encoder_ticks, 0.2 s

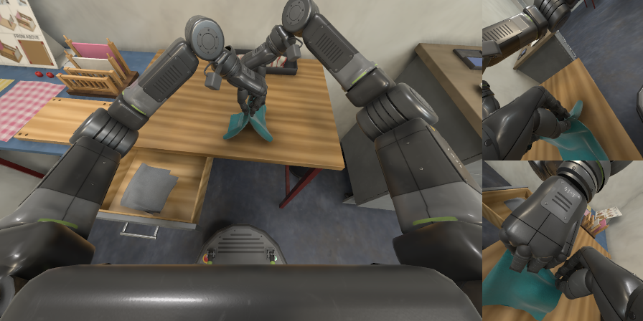R joints 86 18 -63 62 97 -79 -48, 594 -32 928, 3 2 -100, 5 100 2, 0, tips 15 37 124, 23 50 126, 4 49 126, -13 47 122, -28 49 110. L joints 76 17 -55 89 83 -82 -26, 494 -32 929, 3 -1 -100, -3 100 -1, 0, tips 14 -33 125, 22 -48 125, 4 -50 126, -13 -47 122, -28 -48 109. Torso joints 220. Base. Head 0 54. Camera 121 0 1288, 49 0 -87, 0 -100 0
3028,2255,1334,2754,3147,1150,1504,0,15,37,124,23,50,126,4,49,126,-13,47,122,-28,49,110,2917,2244,1419,3057,2997,1119,1754,0,14,-33,125,22,-48,125,4,-50,126,-13,-47,122,-28,-48,109,220,0,0,2048,2048,2666

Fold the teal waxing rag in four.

3059,2248,1347,2742,3154,1121,1517,0,17,52,119,21,40,122,5,45,124,-13,48,122,-28,49,110,2950,2237,1435,3049,3017,1091,1769,0,16,-53,119,20,-40,122,4,-45,124,-12,-47,121,-28,-49,109,220,0,0,2048,2048,2666
